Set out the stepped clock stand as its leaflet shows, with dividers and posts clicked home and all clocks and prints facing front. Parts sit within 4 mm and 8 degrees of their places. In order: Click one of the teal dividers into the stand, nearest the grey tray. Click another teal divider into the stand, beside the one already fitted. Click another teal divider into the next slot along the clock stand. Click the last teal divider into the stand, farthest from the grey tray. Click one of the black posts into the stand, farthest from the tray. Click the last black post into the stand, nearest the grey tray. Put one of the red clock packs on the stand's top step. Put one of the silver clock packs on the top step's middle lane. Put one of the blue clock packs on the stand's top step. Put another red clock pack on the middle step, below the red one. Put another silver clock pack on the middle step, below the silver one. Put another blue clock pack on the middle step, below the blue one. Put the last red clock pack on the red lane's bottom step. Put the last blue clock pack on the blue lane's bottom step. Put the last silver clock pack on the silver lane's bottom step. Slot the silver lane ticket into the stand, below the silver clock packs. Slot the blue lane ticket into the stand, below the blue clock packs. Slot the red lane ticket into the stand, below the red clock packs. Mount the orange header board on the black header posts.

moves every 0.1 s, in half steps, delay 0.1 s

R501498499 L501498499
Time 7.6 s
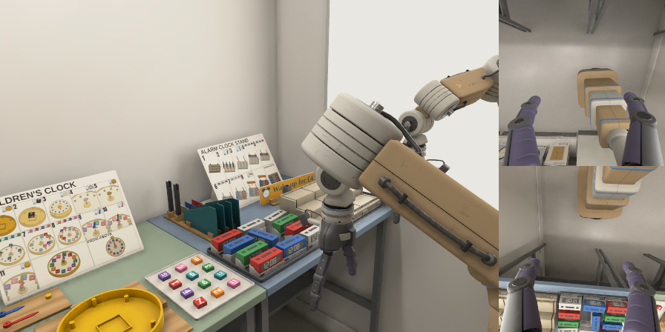C517 R602603478500600500433500426126t500426646i500574647e655520487 L539614410500600500567500574126t500575646i500426647e531527358

E490502
E465508
E432516
E400524
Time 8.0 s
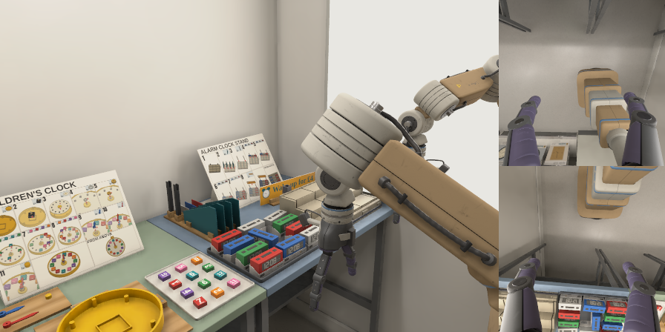C517 R602603478500600500433500426126t500426646i500574647e655520487 L539614410500600500567500574126t500575646i500426647e531527358

E381528
E379529
E394525
E425518
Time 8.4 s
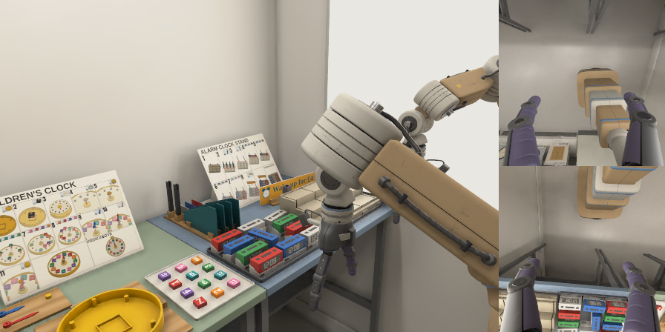C517 R602603478500600500433500426126t500426646i500574647e655520487 L539614410500600500567500574126t500575646i500426647e531527358

hold
hold
hold
hold
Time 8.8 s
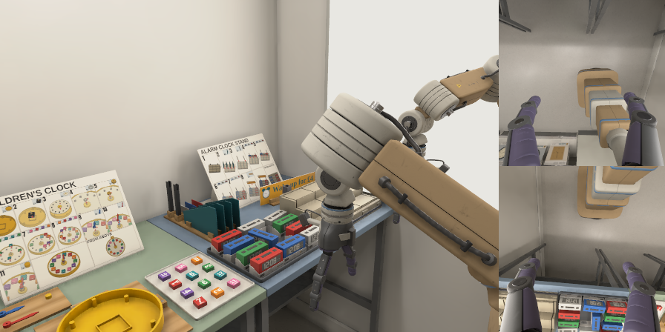C517 R602603478500600500433500426126t500426646i500574647e655520487 L539614410500600500567500574126t500575646i500426647e531527358

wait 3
R502494498 L502494498
R502484498e494504512 L502484498e494498504
R502472498e489500520 L502472498e490492504
R502462498e489488518 L502460498e490480504
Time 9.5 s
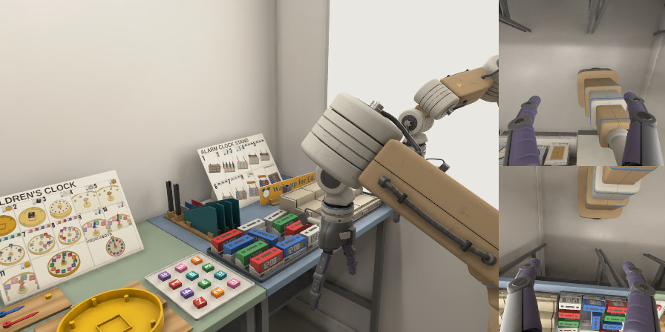C517 R602601478500600500433500426126t500426646i500574647e655520489 L539612410500600500567500574126t500575646i500426647e530526358

R502452496e490480512 L502450498e494472504
R502444496e490476508 L502446498e496468504
R502448498e490474506 L502450498e498468504
R502460498e492474504 L502460498e498470506
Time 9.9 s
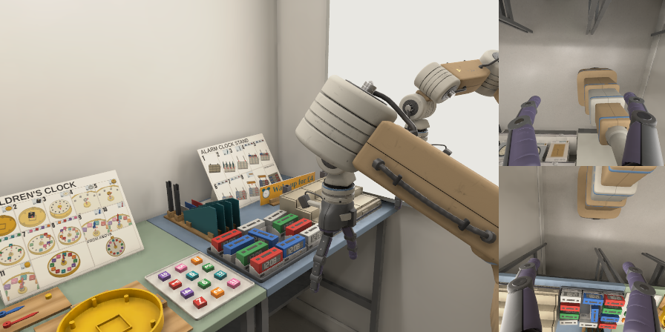C517 R602592478500600500433500426126t500426646i500574647e654516491 L539602410500600500567500575126t500575646i500426647e529521358

R502460498e494468502 L502458498e498470506
R502458498e494464500 L502458498e496470504
R502456498e496462500 L502458498e496470504
R502458498e496462500 L502460498e496470506
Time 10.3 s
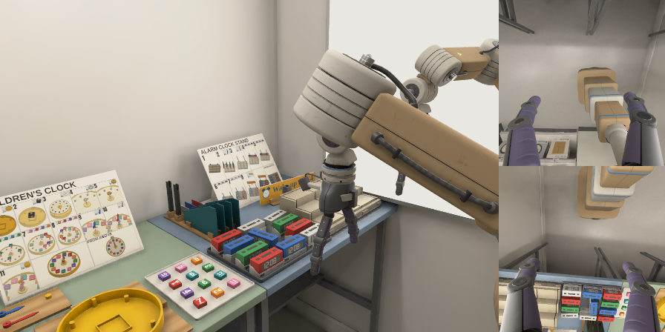C517 R602582478500600500433500426126t500426646i500574647e653507492 L539592410500600500567500574126t500575646i500426647e528512358

R502458498e496460500 L502456498e496468506
R502456498e496458498 L502454498e496466506
R502454498e496458498 L502454496e496468506
R502456496e496460498 L502458496e496470506
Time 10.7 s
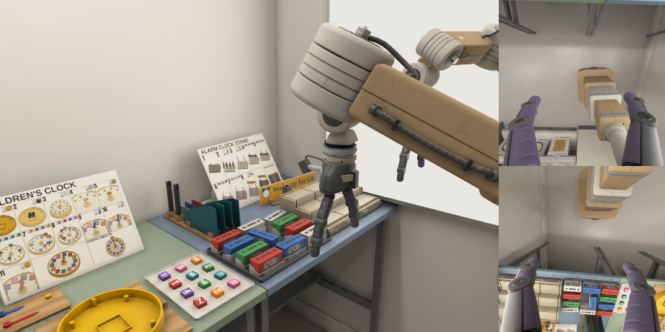C517 R602573478500600500433500426126t500426646i500574647e653497492 L539583410500600500567500574126t500575646i500426647e527505359

R502462496e496464500 L502462498e498470506
R502474498e494472504 L502476498e498474506
L502488498
hold
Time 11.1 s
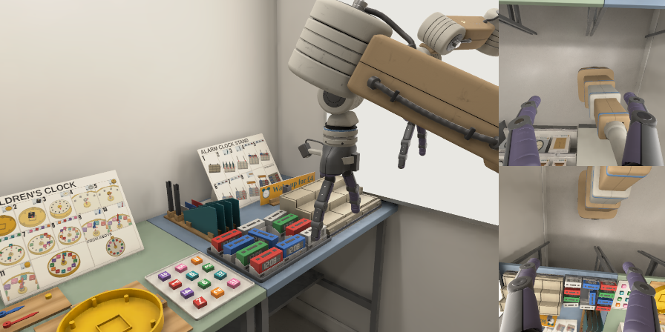C517 R602566478500600500433500426126t500426646i500574647e653492492 L539577410500600500567500574126t500575646i500426647e526500359

hold
hold
hold
hold
B502497504
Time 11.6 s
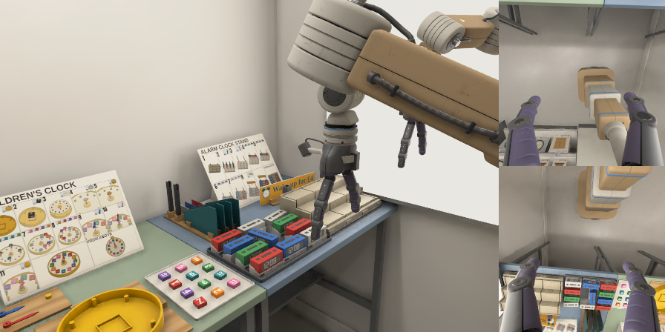C517 R602566478500600500433500426126t500426646i500574647e653491492 L539577410500600500567500574126t500575646i500426647e526499359

B506491512
B510485522
B514479530
B518472539
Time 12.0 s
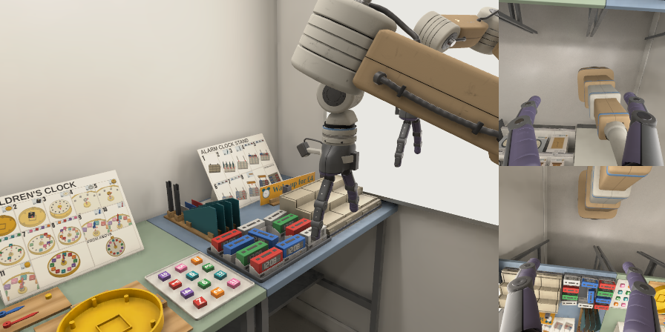C517 R598566481500600500437500422126t500426646i500574647e647491500 L538577410500600500563500578126t500575646i500426647e529499360

B522467547
B527461556
B531457562
B533453567
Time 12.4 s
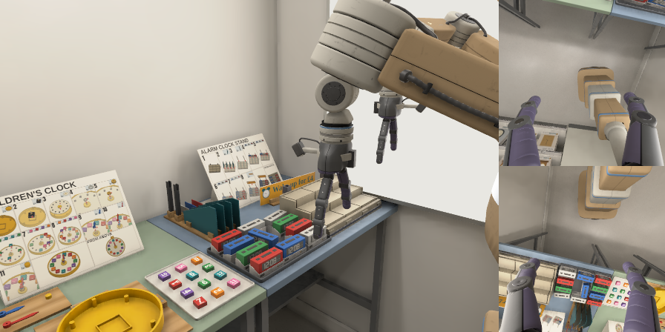C517 R585566493500600500449500414126t500426646i500574647e629491520 L537577414500600500551500586126t500575646i500426647e536499362

B535450572
B539447577
B541445580
B541444582
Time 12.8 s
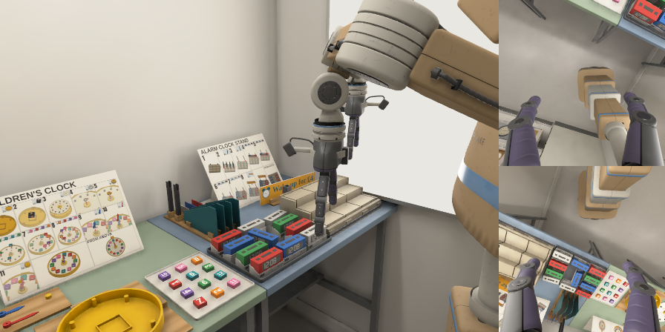C517 R564566506500600500469500405126t500426646i500574647e600491542 L535577418500600500531500595126t500575646i500426647e545499368

B541444582
B540444581
B540445580
B539447577
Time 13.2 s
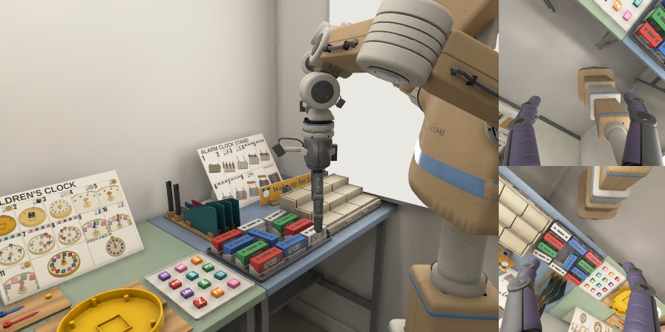C517 R541566514500600500490500400126t500426646i500574647e573491555 L531577422500600500509500600126t500575646i500426647e551499373

B537449573
B532454566
B530458561
B526463554
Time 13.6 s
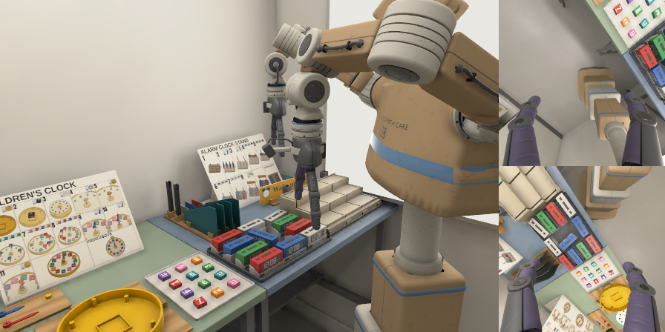C517 R515566517500600500513500401126t500426646i500574647e538491564 L526577425500600500487500599126t500575646i500426647e557499381

B523467547
B519473539
B514478531
B510484521
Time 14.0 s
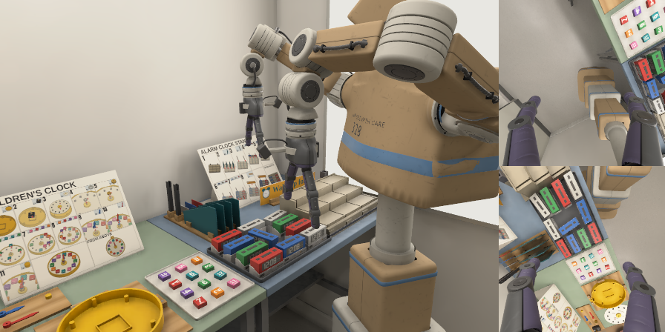C517 R498566514500600500528500404126t500426646i500574647e511491565 L523577425500600500472500596126t500575646i500426647e560499388

B506491512
hold
hold
hold
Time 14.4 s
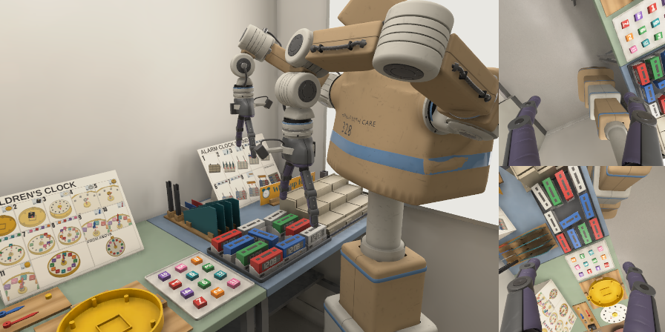C517 R495566514500600500531500405126t500426646i500574647e508491565 L522577425500600500469500595126t500575646i500426647e560499389

hold
hold
R489512517499486503500t500510500i500490500e503498514
R477528534497470504500t500512500i500488500e506494533
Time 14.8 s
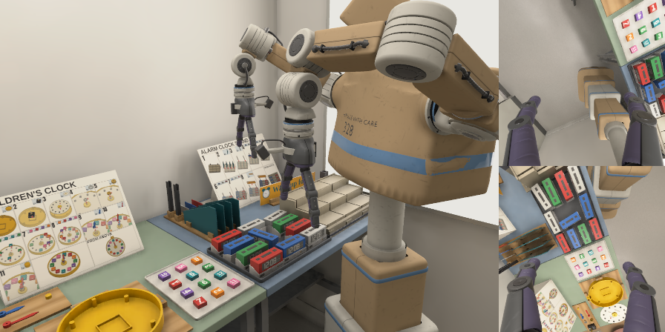C517 R495566514500600500531500405126t500426646i500574647e508491565 L522577425500600500469500595126t500575646i500426647e560499389

R468542551494458505500t500511500i500489500e507498548
R458552563493448508500t500508499i500490499e502514560
R453558570494440510500t500506500i500489500
R453560570494440510500t500506500i500489500
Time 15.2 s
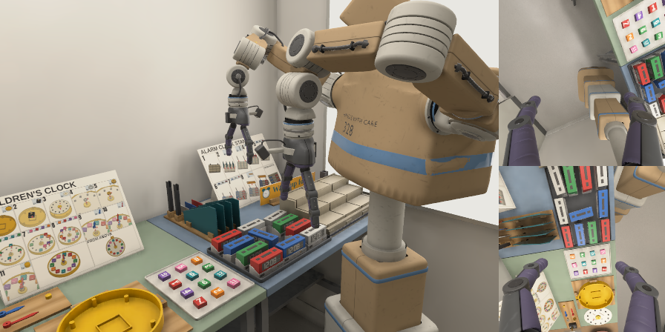C517 R486577525496600495563499422102t500440646i500558647e509494579 L523577425500600500469500595126t500575646i500426647e560499389

R458560567491440509500t500506500i500488500
R464562569490438507500t500507500i500489500e499560571
R469560566489438506500t500507500i500489500e499568564
R471560565489438506500t500508500i500488500e502568555
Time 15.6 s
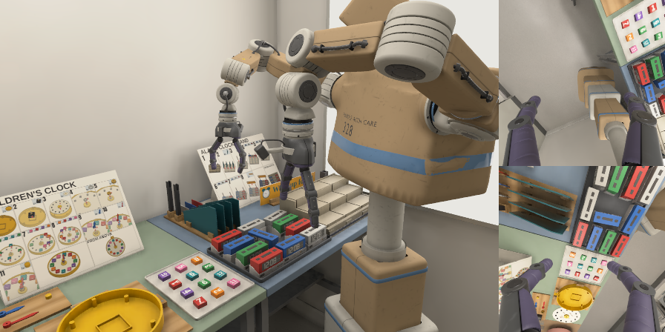C517 R476591540496599486591498459081t500448646i500545647e509506594 L522577425500600500469500595126t500575646i500426647e560499389

R476558567489440506500t500508500i500488500e505560545
R482558568491440505500t500508500i500488500e505558536
R485558571490438503500t500508500i500488500e502552521
R489558574488436499500t500509500i500488500e497542508
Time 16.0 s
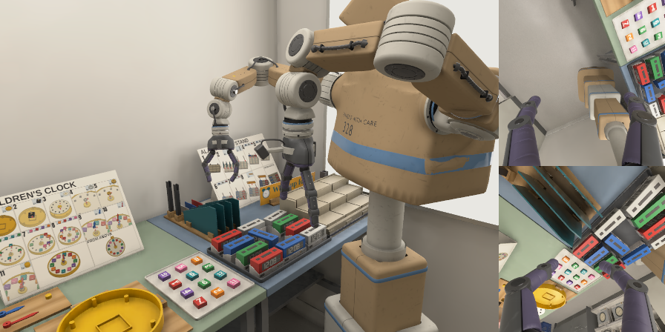C517 R471603553501598478600499497060t500456646i500533647e510516602 L522577426500600500469500595126t500575646i500426647e560499389

R493556576490438498500t500512500i500487500e488540490
R496554579490438498500t500512500i500489500e481542476
R500548568492446497500t500512500i500494500e473540467
R501542558493454499500t500513500i500496500e474538459
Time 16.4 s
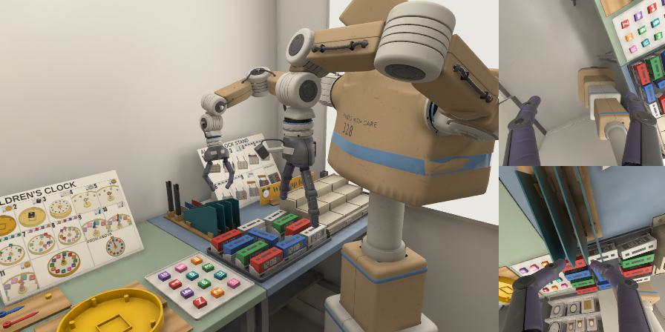C517 R469618572516595473588498547031t500471646i500518647e507527600 L522577426500600500469500595126t500575646i500426647e560499389

R503530544496464500500e477530460
R502518530498476501500t500508497i500486495e480524466
R504508516500486500500t500504500i500499500
Rt500509497i500487495
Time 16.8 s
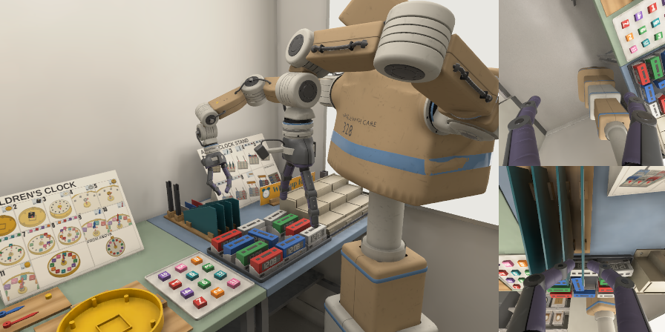C517 R469624581523594474575500567011t500483645i500511645e504532594 L522577425500600500469500595126t500575646i500426647e560499389

Rt500501501i500506502
hold
R504496498
hold
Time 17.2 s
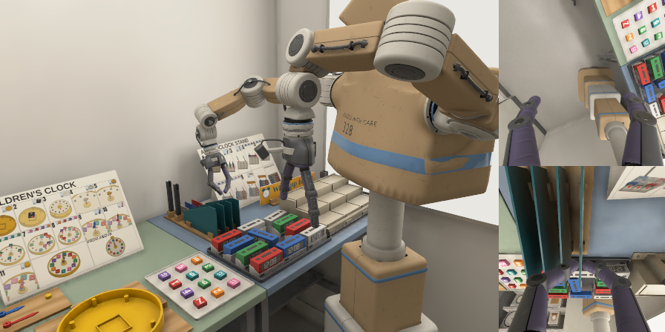C517 R469624581524594475574499568009t500486645i500511646e503532594 L522577425500600500469500595126t500575646i500426647e560499389

hold
hold
hold
R507494496
R509492495
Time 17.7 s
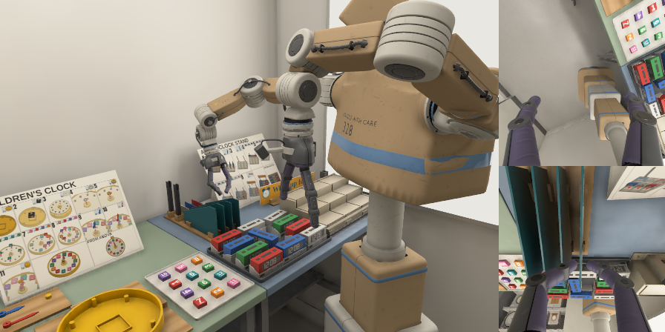C517 R469624581524594475574499568014t500485646i500515647e503532594 L522577425500600500469500595126t500575646i500426647e560499389

hold
hold
hold
R501506502500498500500
